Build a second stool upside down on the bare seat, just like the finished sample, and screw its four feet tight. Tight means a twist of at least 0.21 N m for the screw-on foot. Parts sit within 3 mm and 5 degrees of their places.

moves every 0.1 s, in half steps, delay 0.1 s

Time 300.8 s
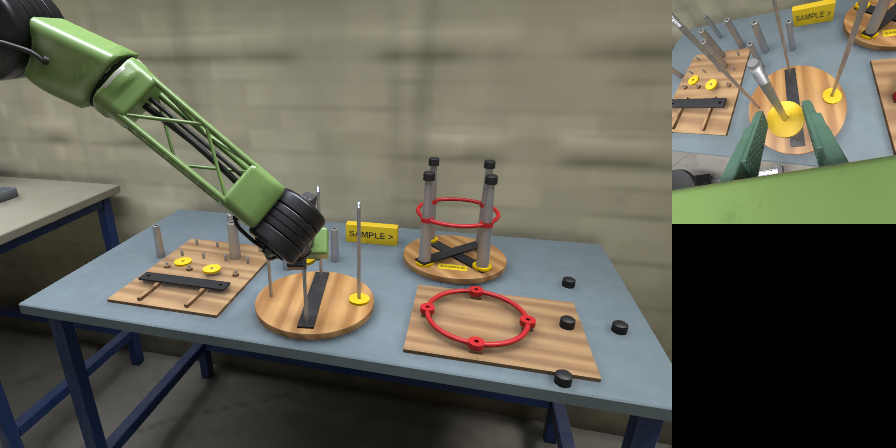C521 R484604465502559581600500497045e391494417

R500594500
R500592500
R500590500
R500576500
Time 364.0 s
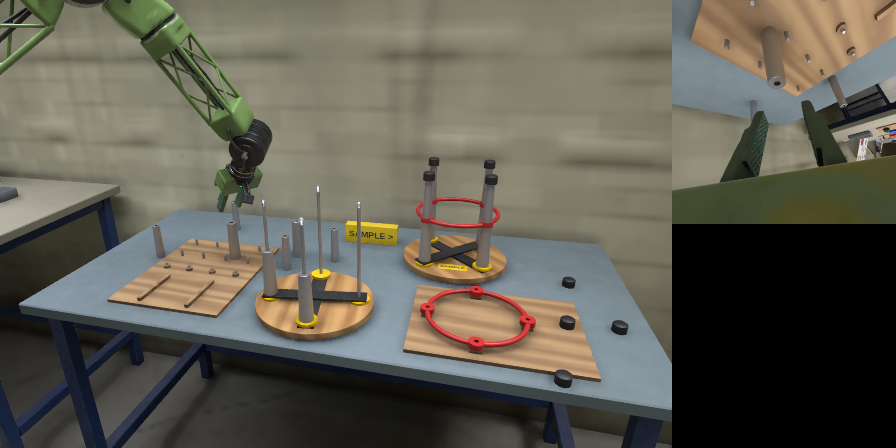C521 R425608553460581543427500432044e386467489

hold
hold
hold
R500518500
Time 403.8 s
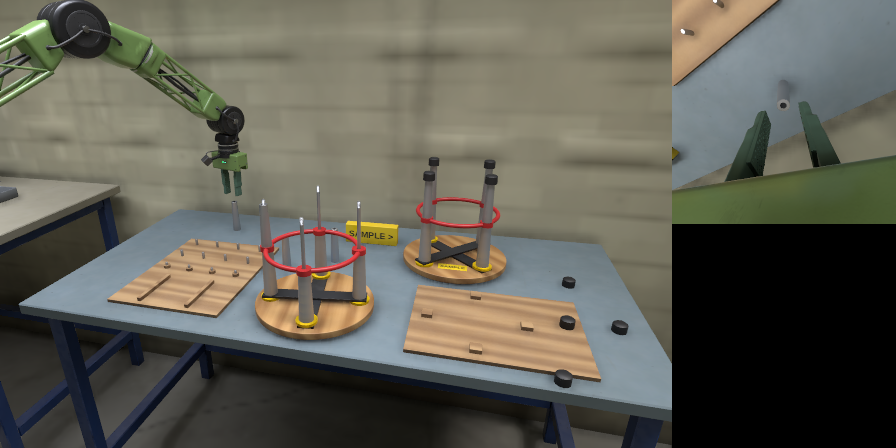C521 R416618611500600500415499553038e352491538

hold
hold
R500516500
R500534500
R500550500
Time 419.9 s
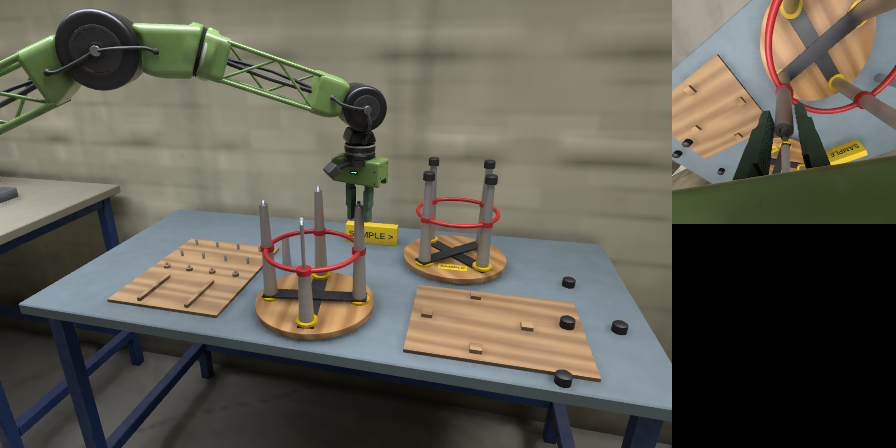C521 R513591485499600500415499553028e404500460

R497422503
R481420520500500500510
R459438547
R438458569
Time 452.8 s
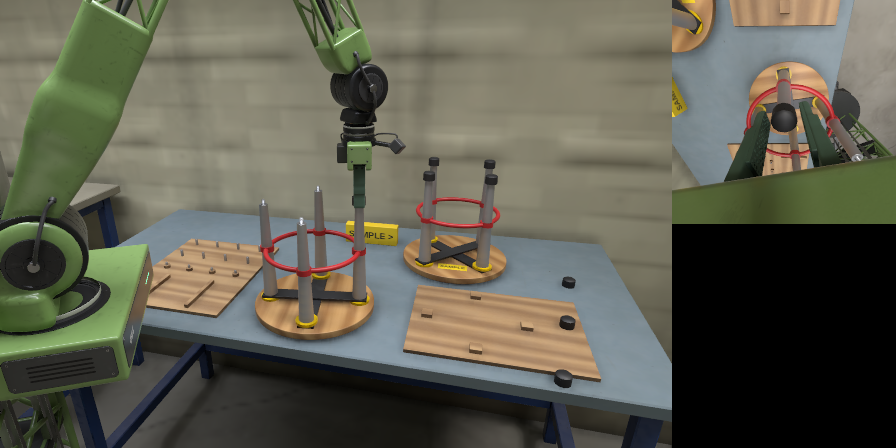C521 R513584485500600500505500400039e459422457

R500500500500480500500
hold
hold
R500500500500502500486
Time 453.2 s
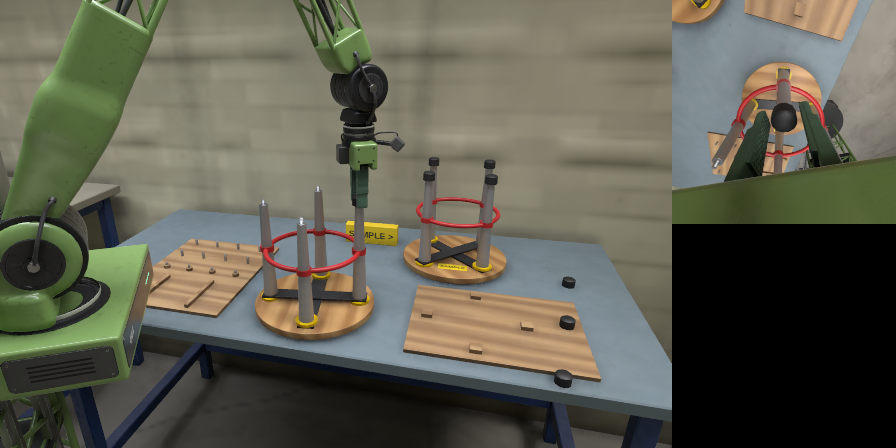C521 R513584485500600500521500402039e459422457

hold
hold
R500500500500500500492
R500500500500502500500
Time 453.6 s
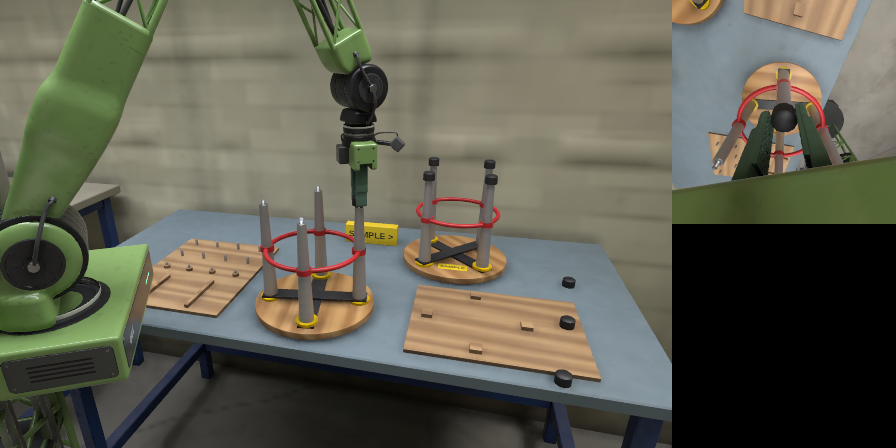C521 R513584485500600500520500402029e459422457

R500500500500528500500
R500500500500560500504
R500500500500574500500
R500500500500578500500
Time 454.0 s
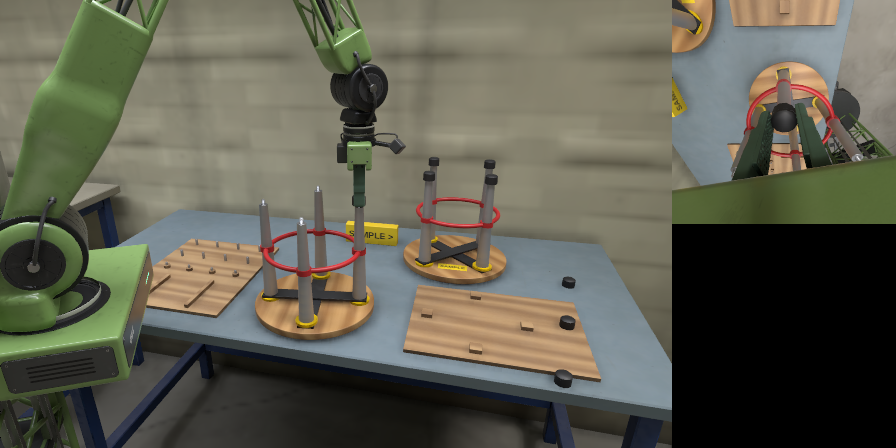C521 R513584485500600500490500400029e459422457

R500500500500578500500
R500500500500578500500
R500500500500578500500
R500500500500578500500
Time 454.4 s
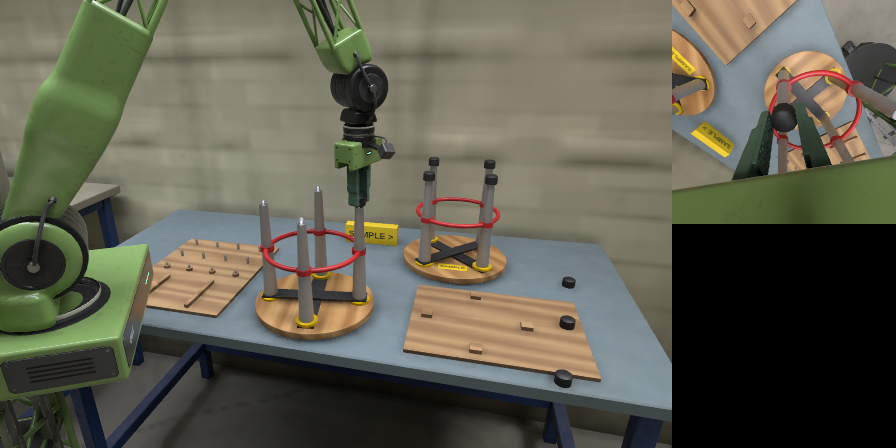C521 R513584485500600500435500424029e459422457

R500500500500580500500
R500500500500580500500
R500500500500578500500
R500500500500578500500
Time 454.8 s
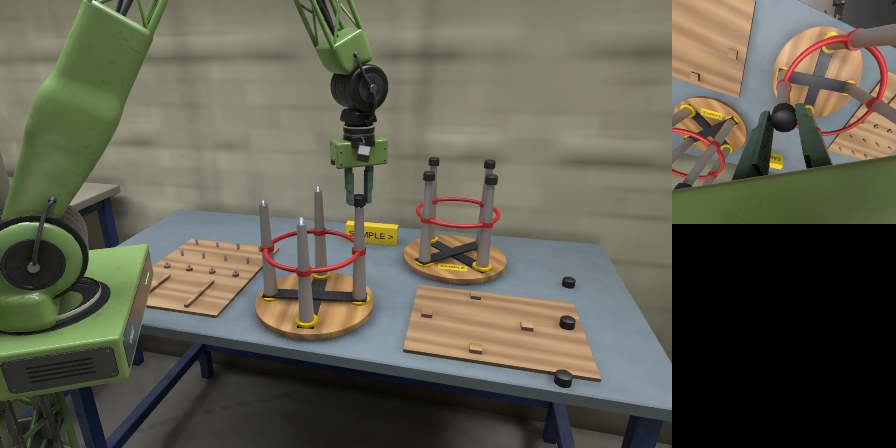C521 R513584485500600500403500475029e459422457

R500500500500578500500
R500500500500578500500
R500500500500578500500
R500500500500580500500
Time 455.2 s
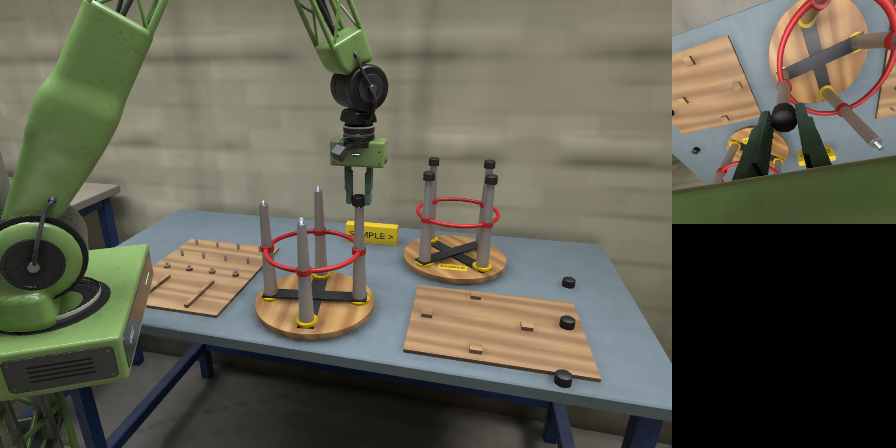C521 R513584485500600500406500534029e459422457

R500500500500580500500
R500500500500578500500
R500500500500578500500
R500500500500578500500
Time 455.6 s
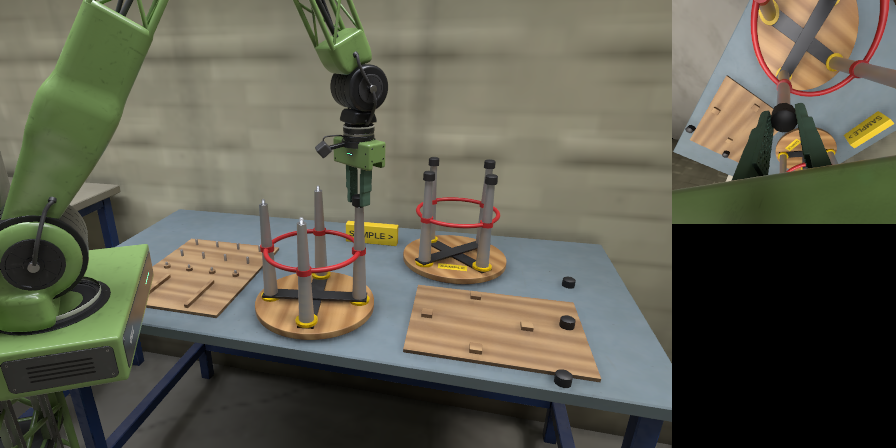C521 R513584485500600500443500582029e459422456

R500500500500578500500
R500500500500578500500
R500500500500578500500
R500500500500578500500
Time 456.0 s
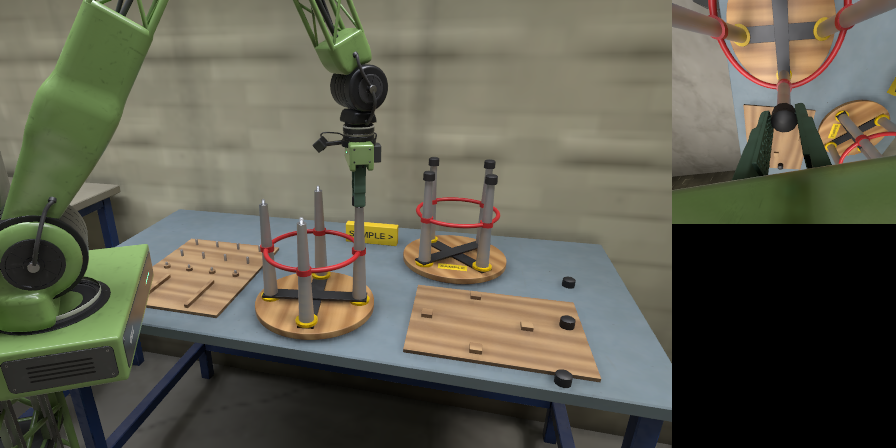C521 R513584485500600500500500600029e459422457

R500500500500580500500
R500500500500580500500
R500500500500578500500
R500500500500578500500
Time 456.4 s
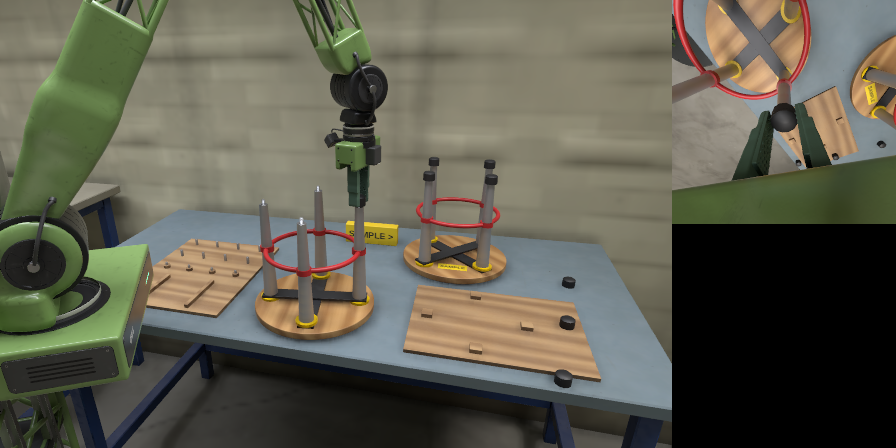C521 R513584485500600500558500582029e459422457

R500500500500578500500
R500500500500578500500
R500500500500578500500
R500500500500578500500
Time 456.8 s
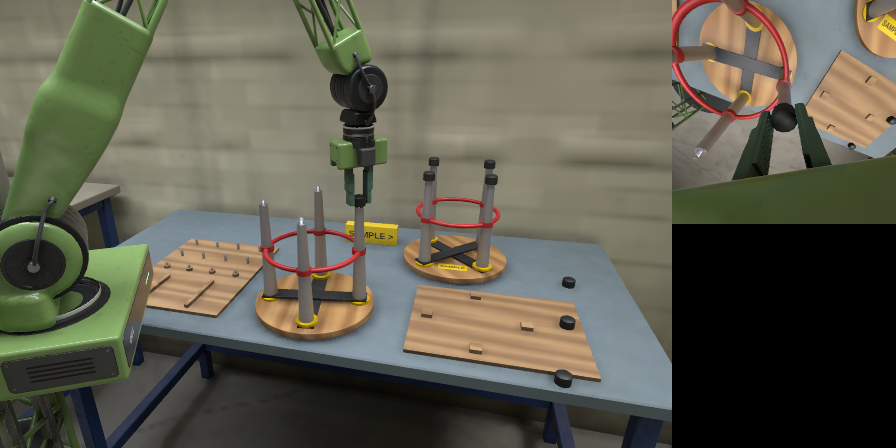C521 R513584485500600500594500534029e459422457

R500500500500580500500
R500500500500580500500
R500500500500578500500
R500500500500578500500
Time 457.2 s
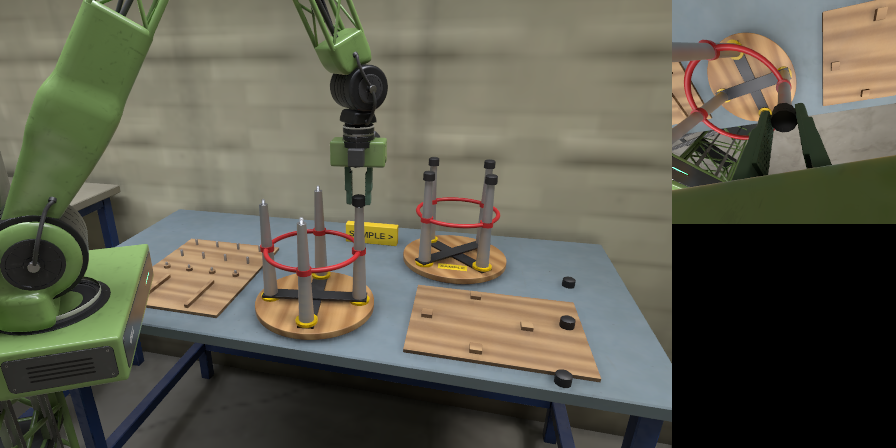C521 R513584485500600500597500474029e459422457

R500500500500578500500
R500500500500572500515
R500500500500546500510
hold
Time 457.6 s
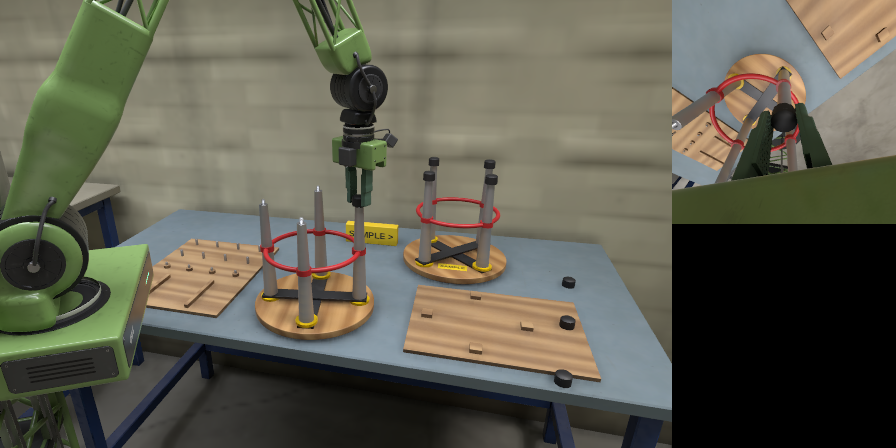C521 R513584485500600500567500426038e459423457

hold
R500500500500494500500
R500500500500466500500
R500500500500436500500
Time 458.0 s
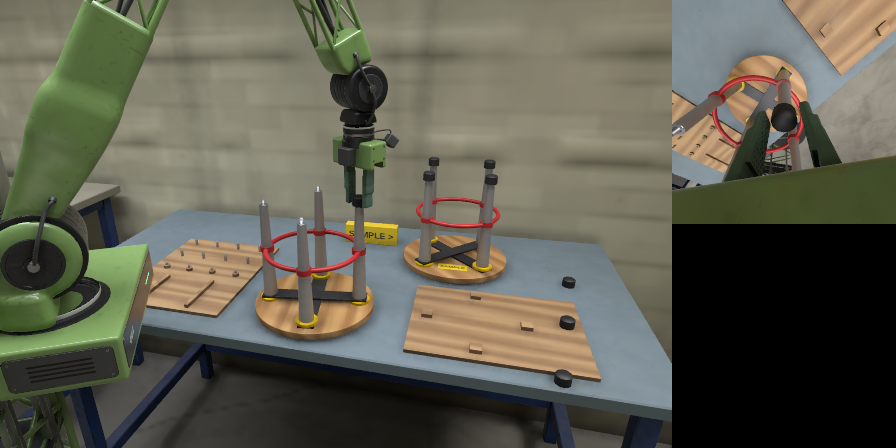C521 R513584485500600500570500429039e459423457

R500500500500424500500
R500500500500422500500
R500500500500420500500
R500500500500420500500
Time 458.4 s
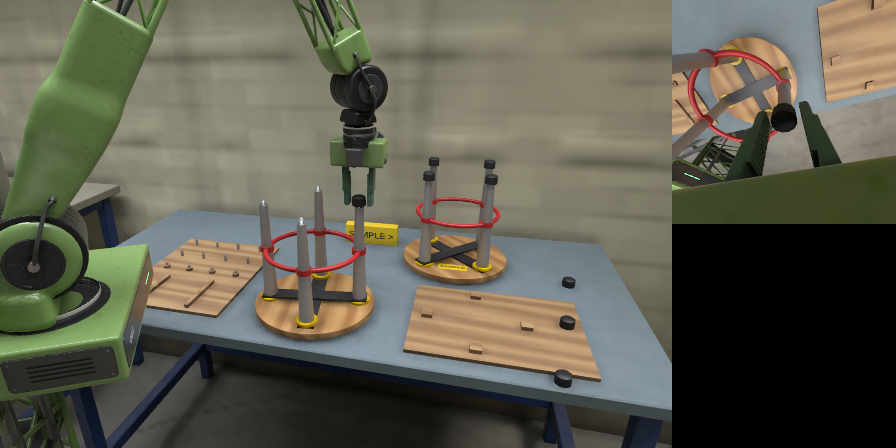C521 R513584485500600500598500480039e459423457

R500500500500422500500
R500500500500422500500
R499500498500422500500
R499500498500422500500
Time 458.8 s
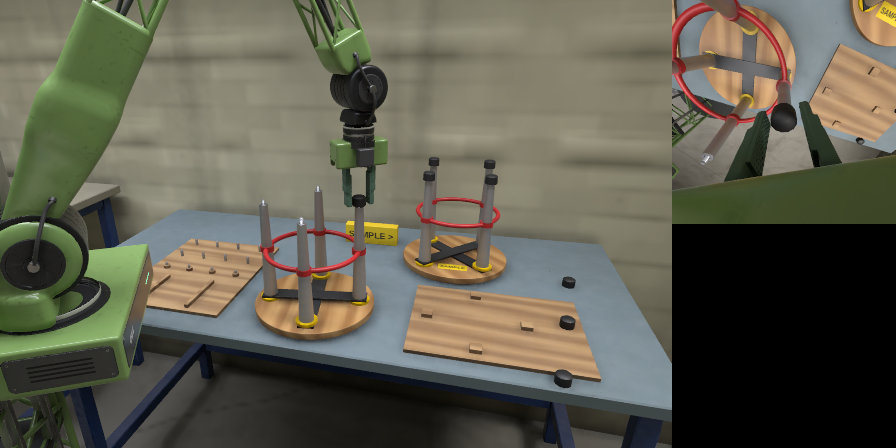C521 R513584485500600500589500546039e459422457

R500500500500422500500
R500500500500422500500
R500500500500422500500
R500500500500422500500
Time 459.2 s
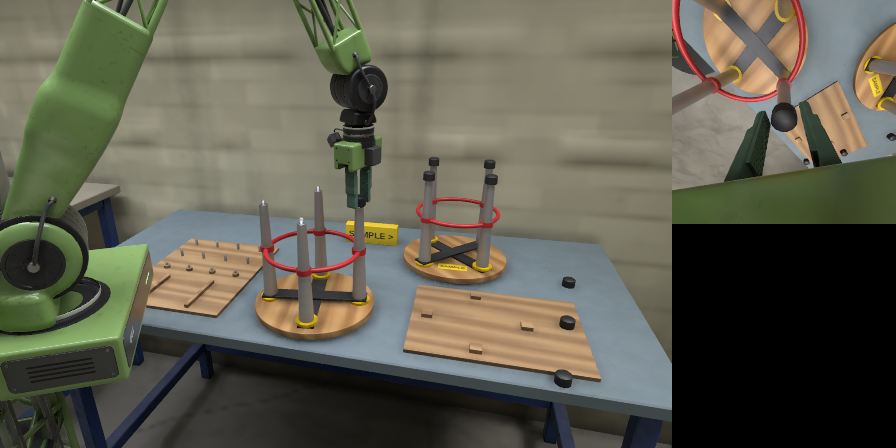C521 R513584485500600500553500585039e459422456

R500500500500422500500
R500500500498422501500
R500500500498420501500
R500500500500420500500
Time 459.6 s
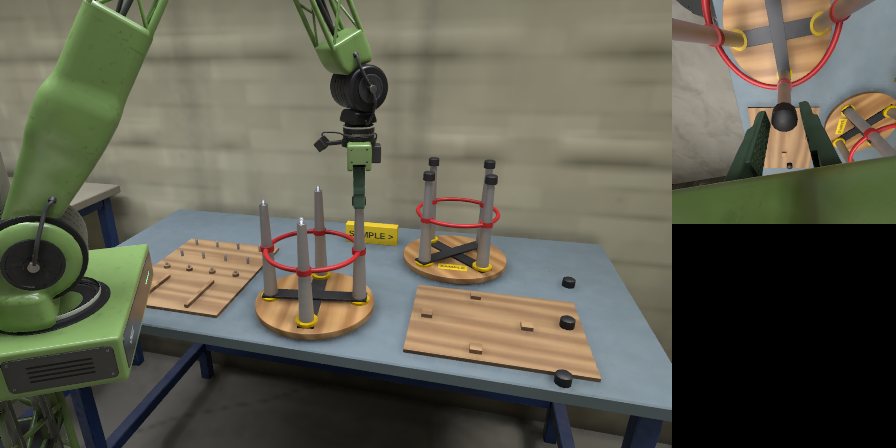C521 R513584485500600500495500600039e459422457

R500500500500422500500
R500500500500422500500
R500500500500422500500
R499500498500422500500
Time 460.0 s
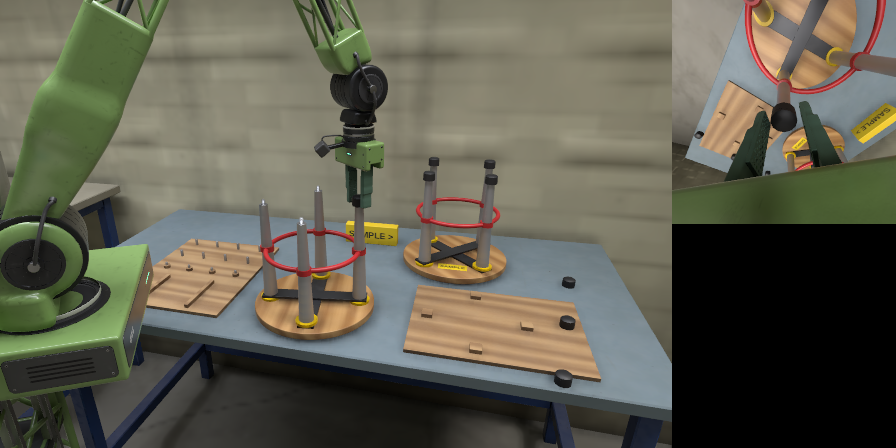C521 R513584485500600500432500574039e459422457

R500500500500422500500
R500500500500422500500
R500500500500422500500
R500500500500422500500
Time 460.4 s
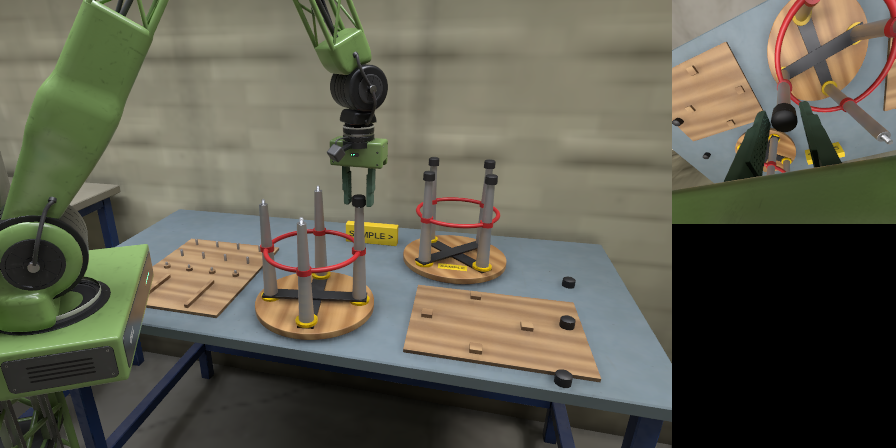C521 R513584485500600500404500529039e459422457

R502500499500422500500
R500500500500422500500
R501500502500422500500
R501500502500422500500
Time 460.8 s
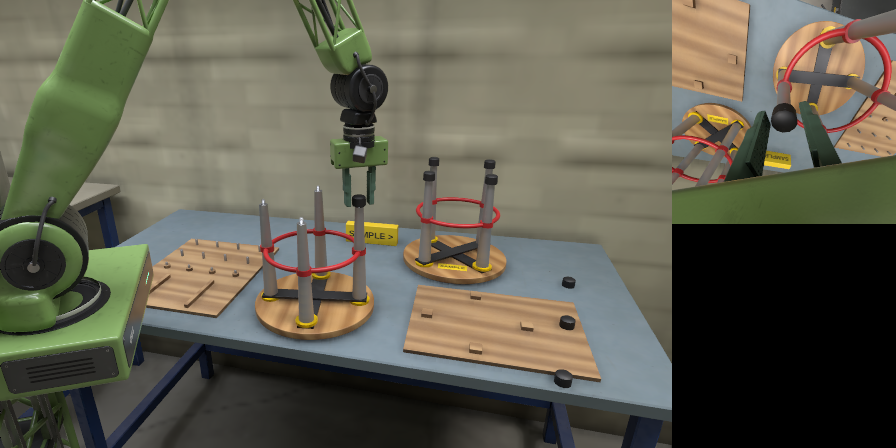C521 R513584485500600500405500469039e459422456

R500500500500422500500
R500500500500422500500
R500500500500420500500
R500500500500420500500
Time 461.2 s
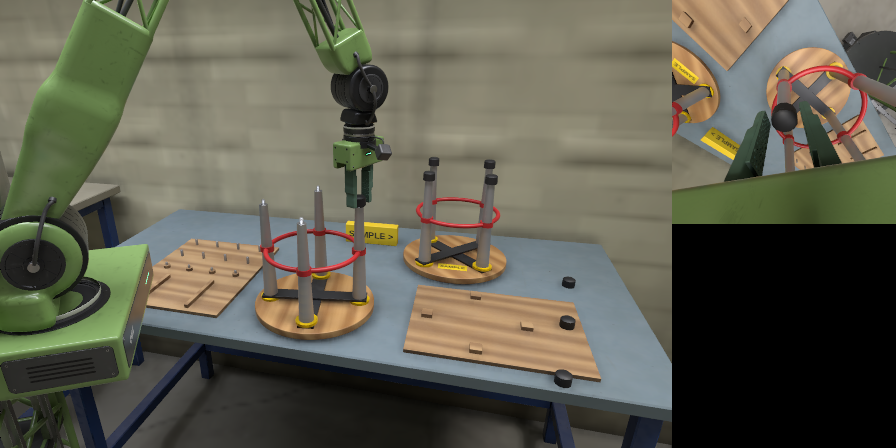C521 R513584485500600500439500420039e459423457

R500500500500422500500
R500500500500422500500
R500500500500422500500
R500500500500432500500
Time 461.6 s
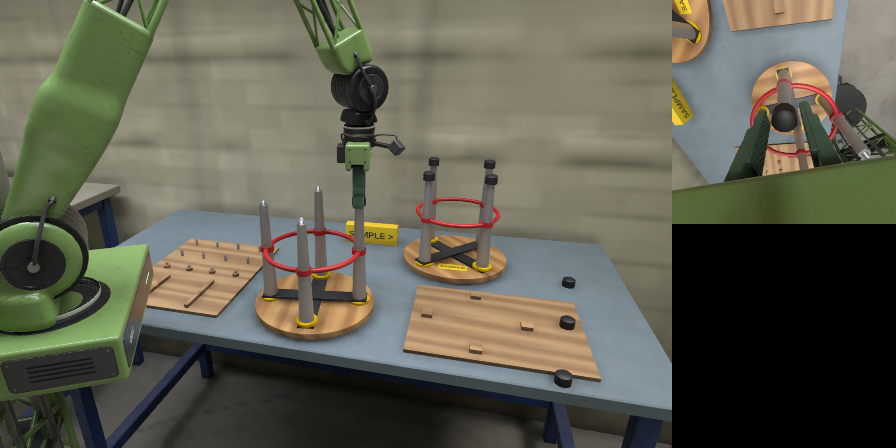C521 R513584485500600500496500400039e459423457

R500500500500462500500
hold
hold
R500500500500500500486
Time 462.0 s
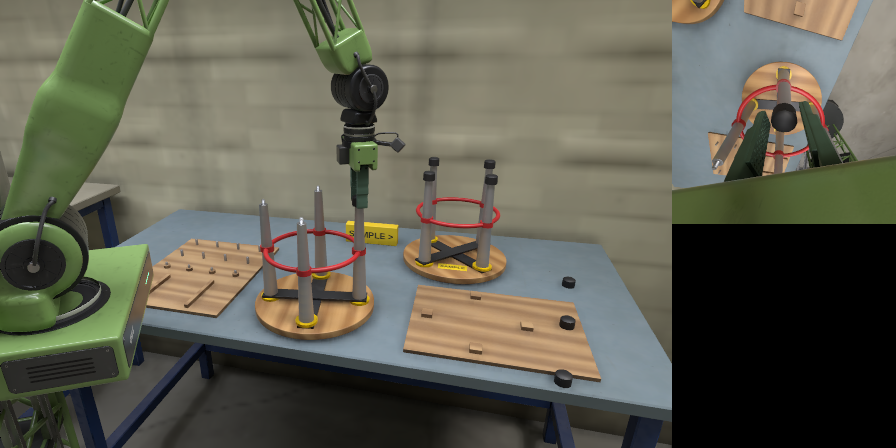C521 R513584485500600500521500402039e459423457

hold
hold
R500500500500502500493
hold
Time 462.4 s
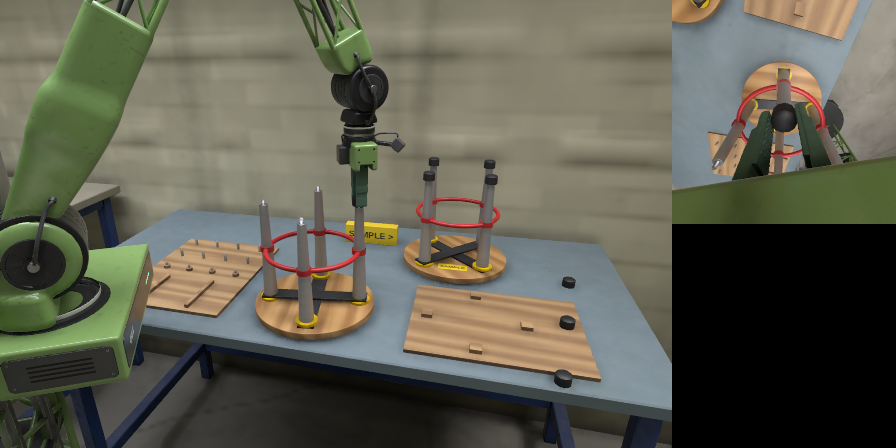C521 R513584485500600500521500402028e459423457

R500500500500524500500
R500500500500556500500
R500500500500574500500
R500500500500578500500
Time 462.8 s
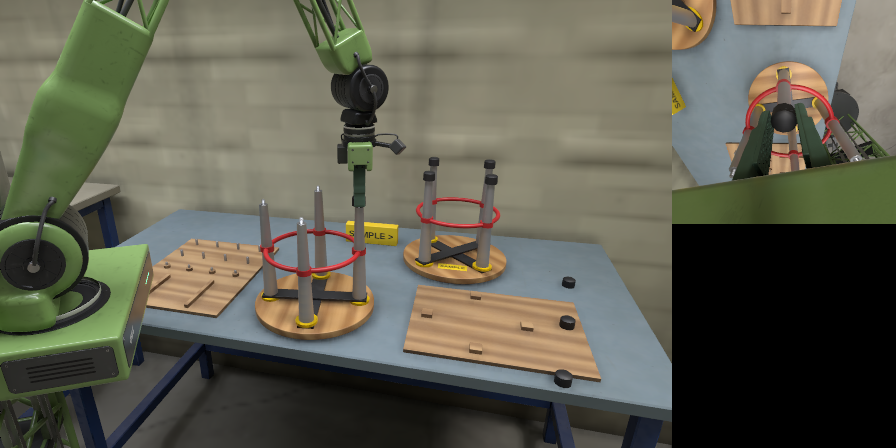C521 R513584485500600500485500401028e459423457

R500500500500580500500
R500500500500580500500
R500500500500578500500
R500500500500578500500
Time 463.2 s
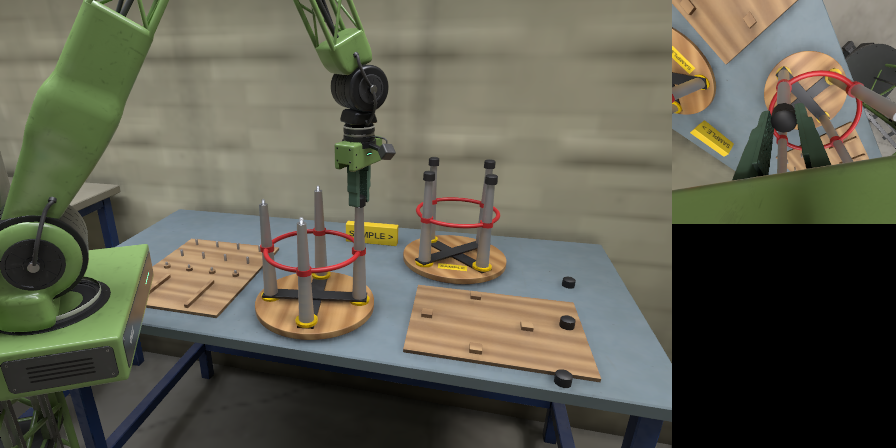C521 R513584485500600500436500423028e459423457

R500500500500578500500
R500500500500578500500
R500500500500578500500
R500500500500578500500
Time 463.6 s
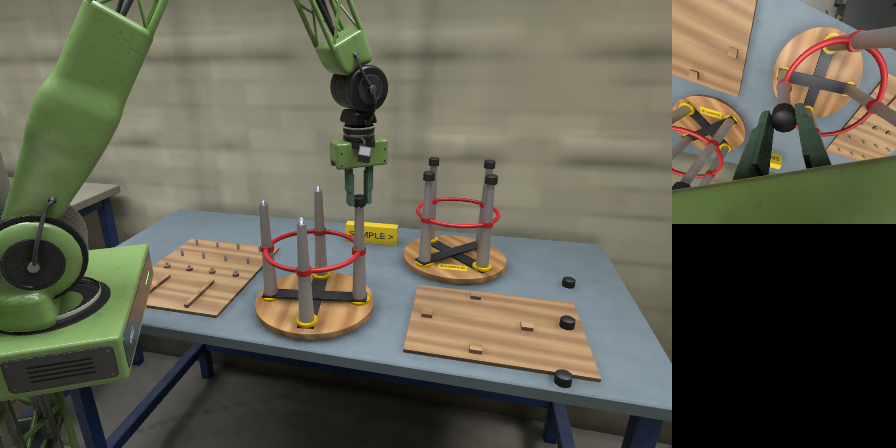C521 R513584485500600500404500473028e459423456

R500500500500580500500
R500500500500580500500
R500500500500578500500
R500500500500578500500
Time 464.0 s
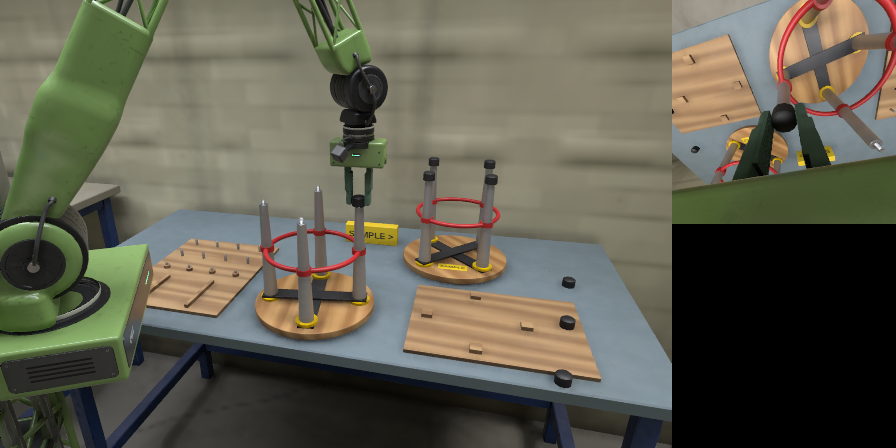C521 R513584485500600500406500533028e459423457

R500500500500578500500
R500500500500578500500
R500500500500578500500
R500500500500578500500
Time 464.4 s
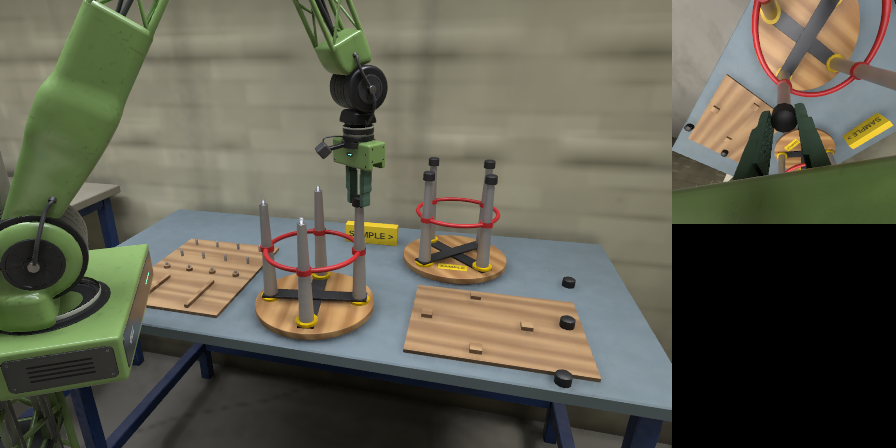C521 R513584485500600500442500581028e459423457

R500500500500580500500
R500500500500580500500
R502500499500578500500
R502500499500578500500
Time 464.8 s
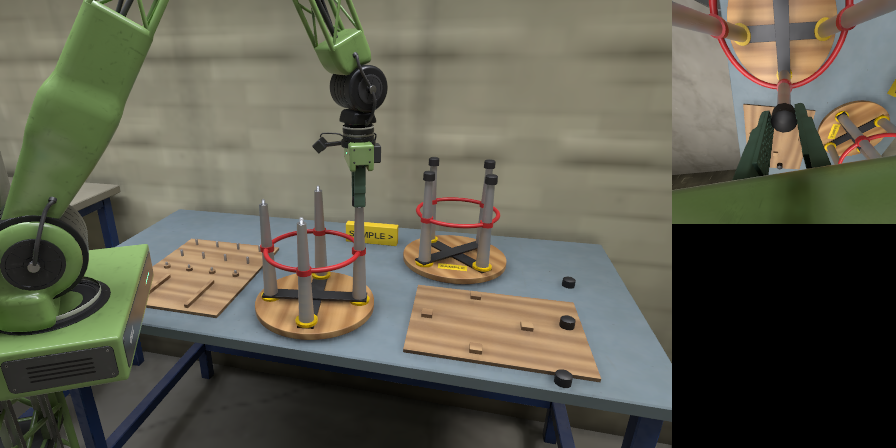C521 R513584485500600500499500600028e459423457

R500500500500578500500
R500500500500578500500
R500500500500578500500
R502500499500578500500
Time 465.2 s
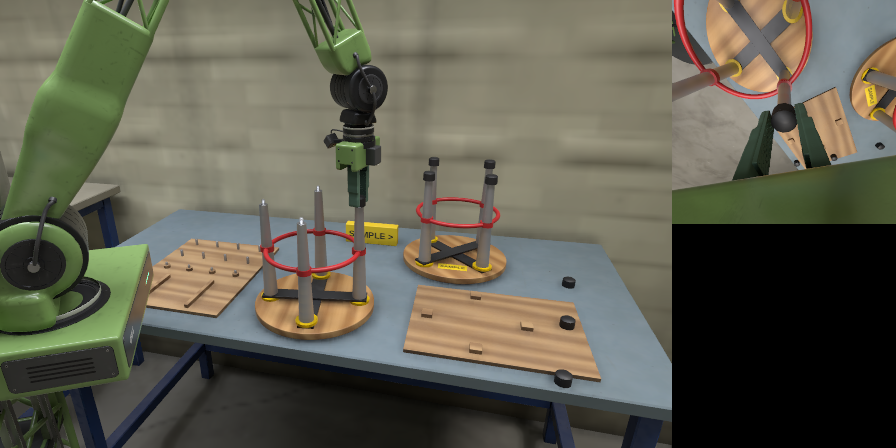C521 R513584485500600500562500578028e459423457

R502500499500580500500
R500500500500580500500
R500500500500578500500
R500500500500578500500
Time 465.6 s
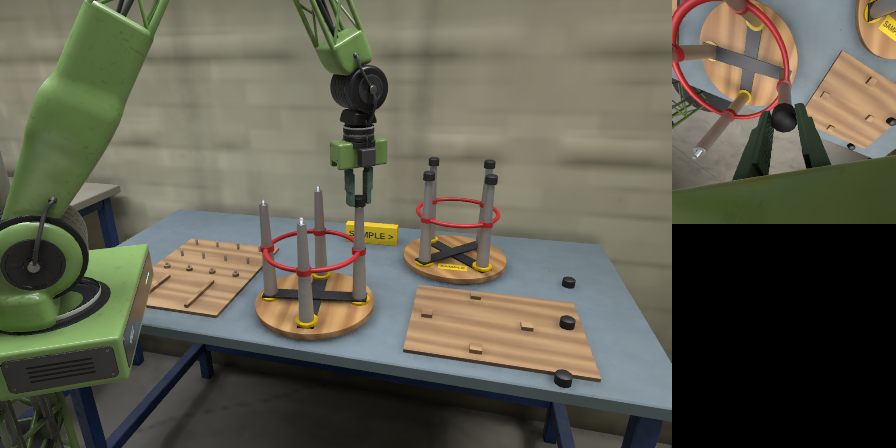C521 R513584485500600500593500535028e459423457

R500500500500578500500
R500500500500578500500
R500500500500578500500
R500500500500578500500
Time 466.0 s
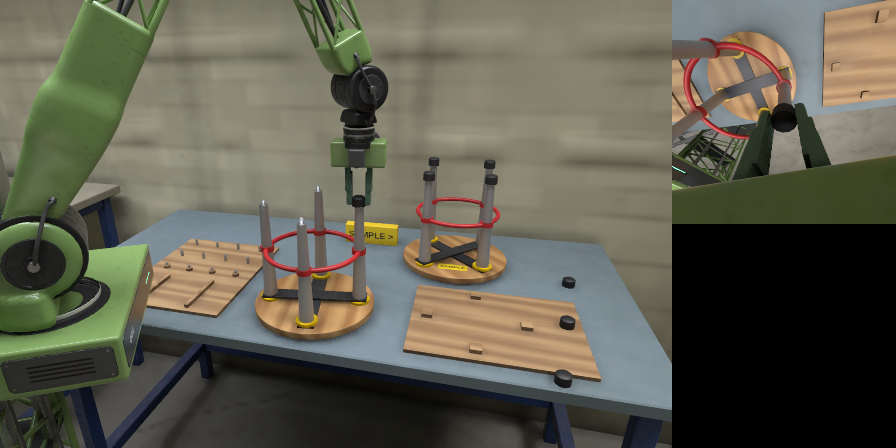C521 R513584485500600500597500476028e459423457

R500500500500580500500
R500500500500576500514
R500500500500548500510
hold
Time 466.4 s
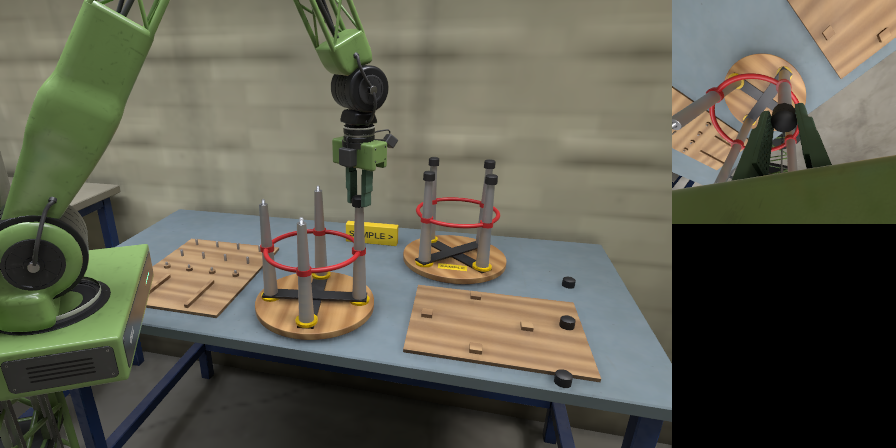C521 R513584485500600500567500426038e459423457

R500500500500502500500
R500500500500496500500
R500500500500470500500
R500500500500438500500
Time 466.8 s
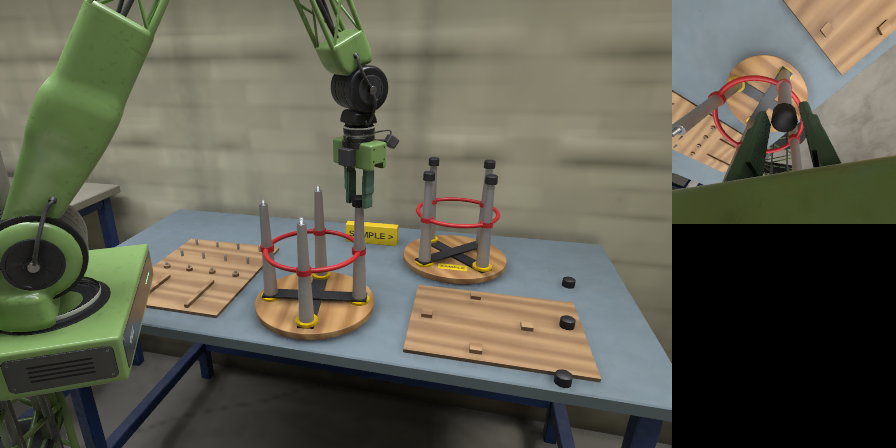C521 R513584485500600500570500428038e459423457

R500500500500424500500
R500500500500422500500
R500500500500420500500
R500500500500420500500
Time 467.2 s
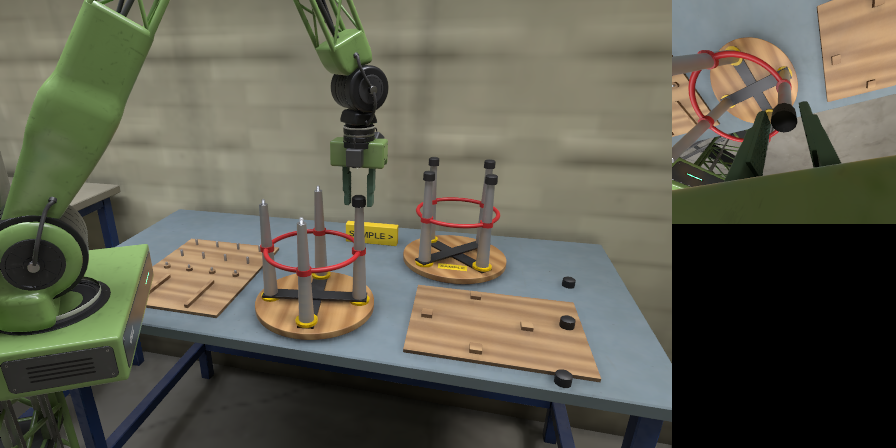C521 R513584485500600500599500486038e459423457

R499500498500422500500
R499500498500422500500
R500500500500422500500
R500500500500422500500
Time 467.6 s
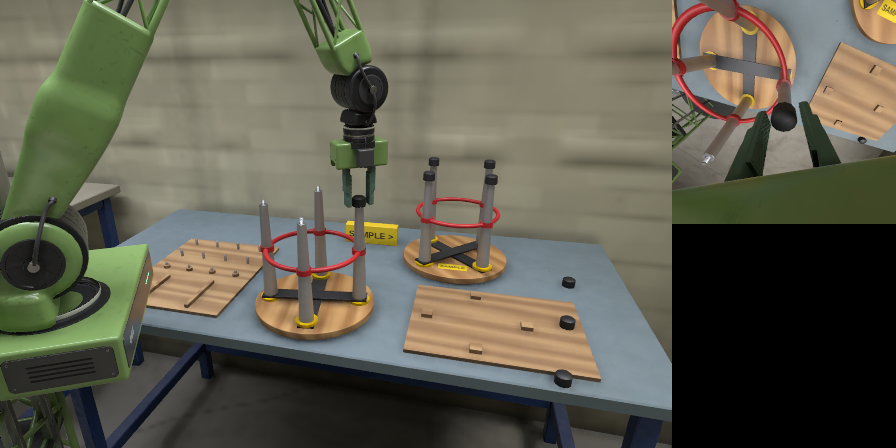C521 R513584485500600500589500545038e459423457

R500500500500422500500
R500500500500422500500
R500500500500422500500
R500500500500422500500
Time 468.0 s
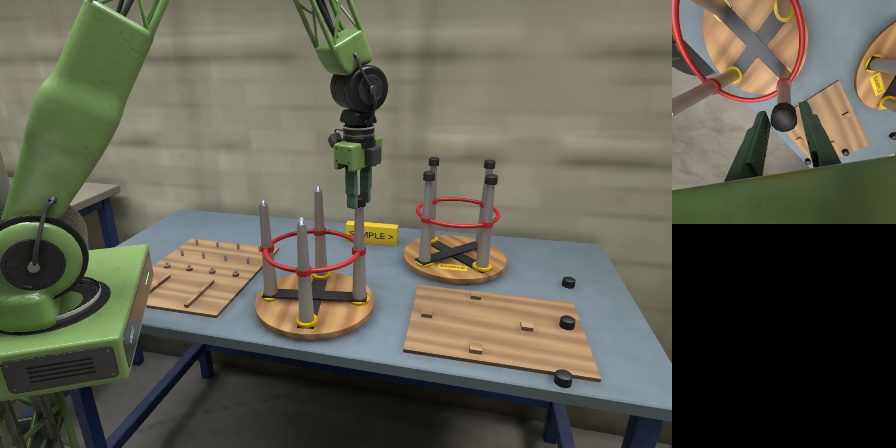C521 R513584485500600500547500588038e459423457

R500500500500422500500
R500500500500422500500
R500500500500422500500
R500500500500422500500
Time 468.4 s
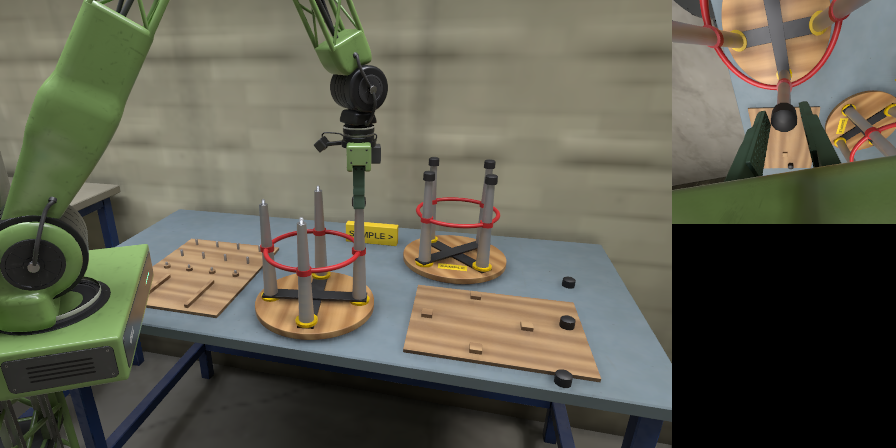C521 R513584485500600500496500600038e459423457

R500500500500422500500
R500500500500422500500
R500500500500420500500
R500500500500420500500
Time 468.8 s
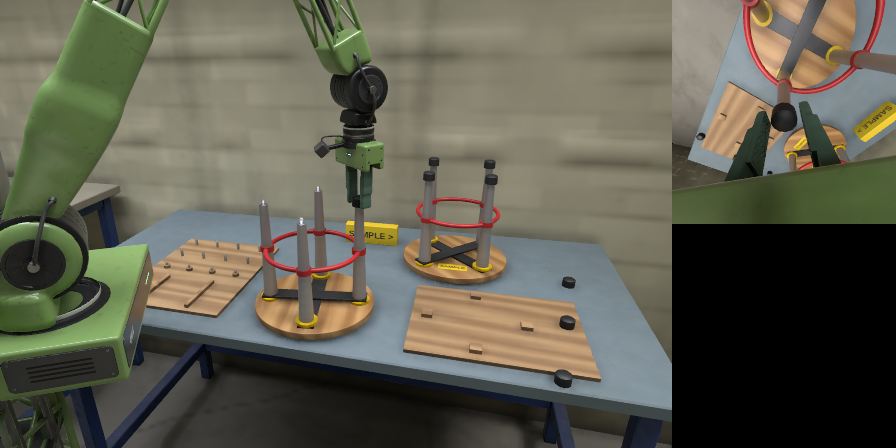C521 R513584485500600500434500575038e459423457

R500500500500422500500
R500500500500422500500
R500500500500422500500
R502500499498422501500
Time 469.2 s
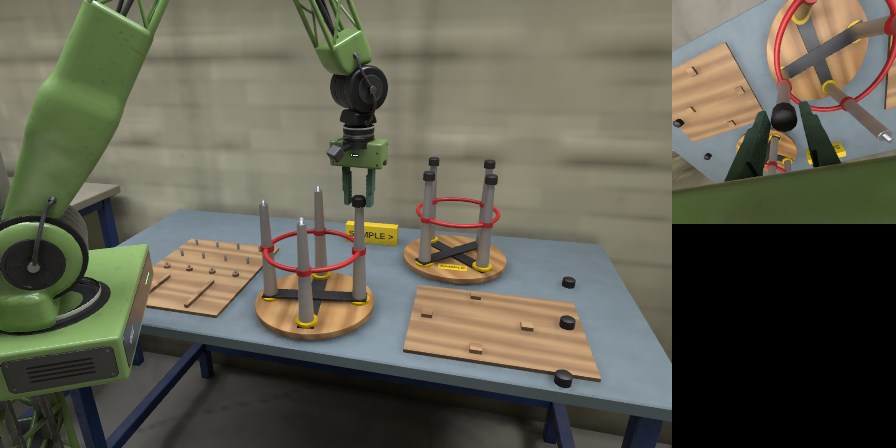C521 R513584485500600500405500531038e459423457

R502500499498422501500
R500500500500422500500
R498500501500422500500
R500500500500422500500
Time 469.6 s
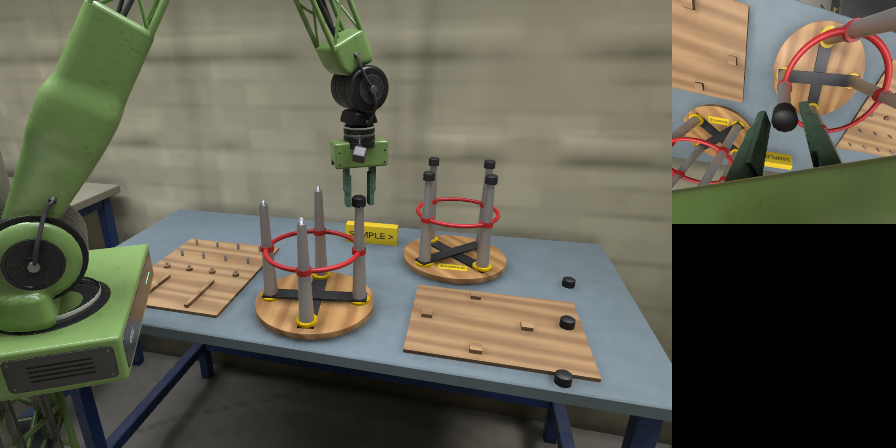C521 R513584485500600500404500471038e459423457

R500502500500422500500
R500500500500422500500
R500500500500422500500
R500500500500422500500
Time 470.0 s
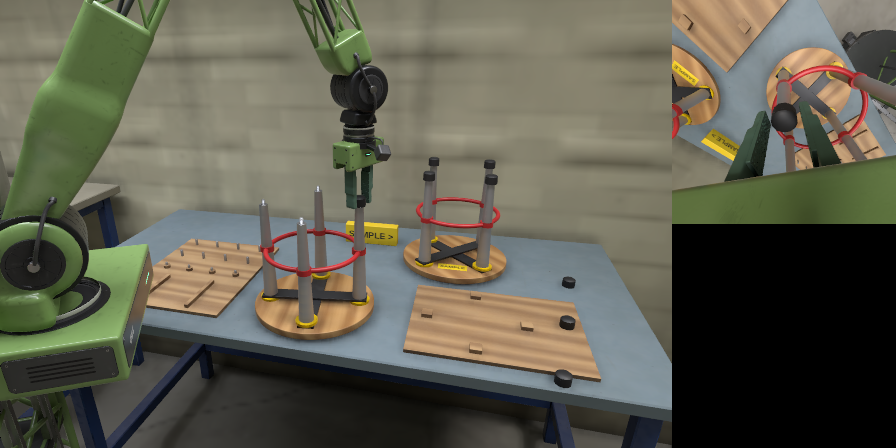C521 R513584485500600500444500417038e459423457

R500500500500420500500
R500500500500420500500
R500500500500422500500
R500500500500430500500
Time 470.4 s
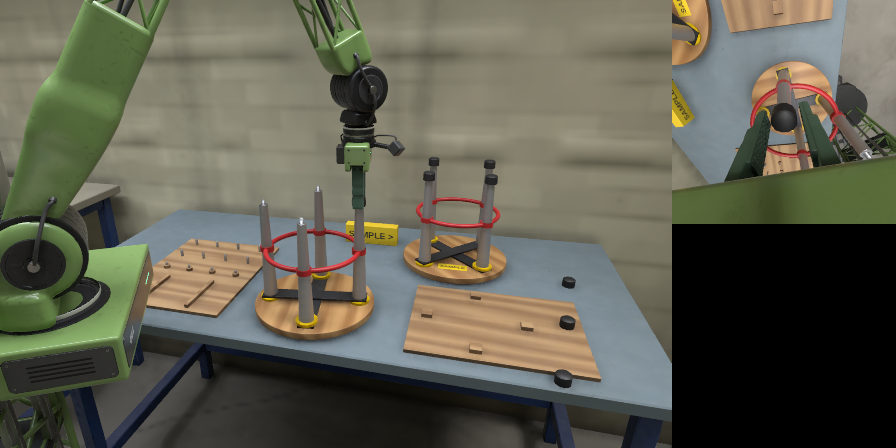C521 R513584485500600500495500400038e459423457

R500500500500460500500
R500500500500488500500
hold
hold
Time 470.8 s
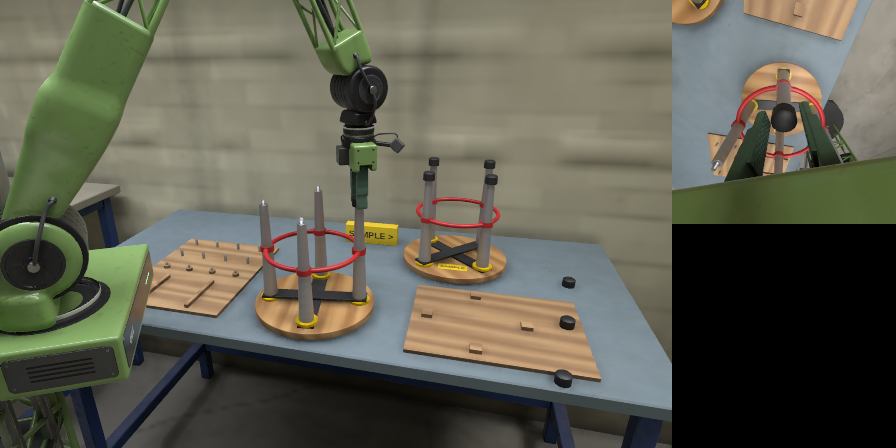C521 R513584485500600500520500402038e459423457

R500500500500500500486
hold
hold
hold
hold
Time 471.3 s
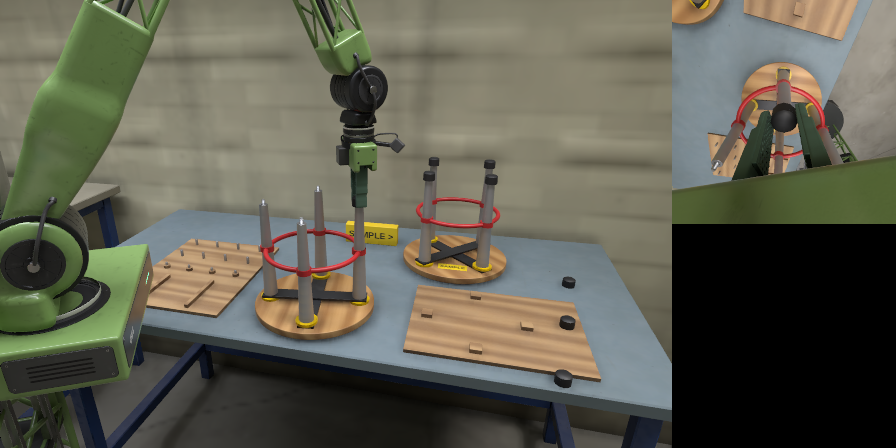C521 R513584485500600500521500402029e459423457

R500500500500500500494
R500500500500508500500
R500500500500538500500
R500500500500566500500
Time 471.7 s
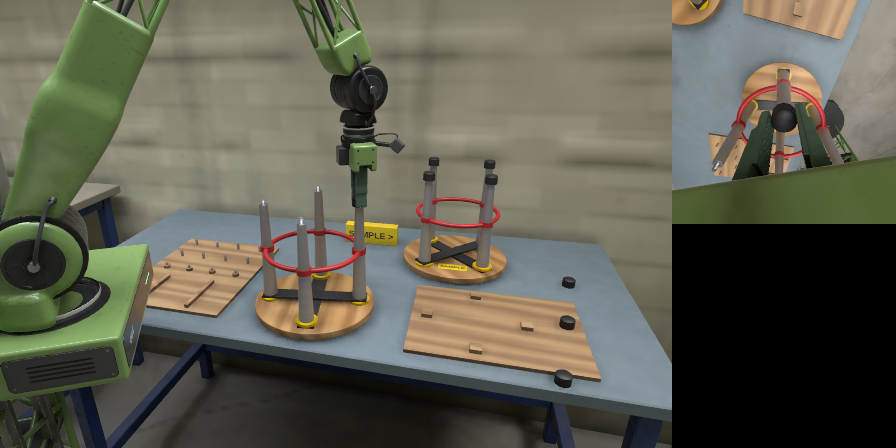C521 R513584485500600500514500401028e459423457

R500500500500576500500
R500500500500578500500
R500500500500578500500
R500500500500578500500
